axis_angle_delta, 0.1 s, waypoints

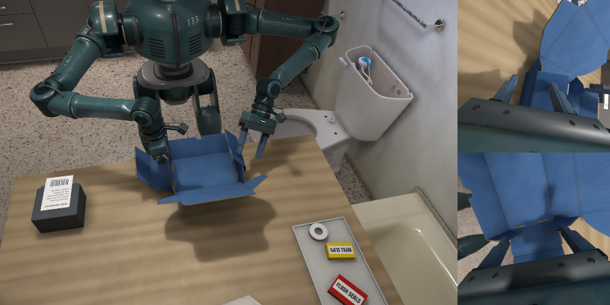R 466 -88 93, 3 18 -98, 100 -5 2, 104. L 493 168 101, 55 -39 -74, -1 -89 46, 63. Base. Camera 1167 -98 924, -63 19 -75, 24 97 4

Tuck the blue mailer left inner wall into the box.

right position: -0.2 0.2 -0.8; rotation: -0.59 -0.55 -0.59 0.6; gripper: 6.3
left position: 0.0 0.0 -0.1; rotation: 0.26 0.52 -0.82 0.2; gripper: 6.4
base: 0.0 0.0 0.0
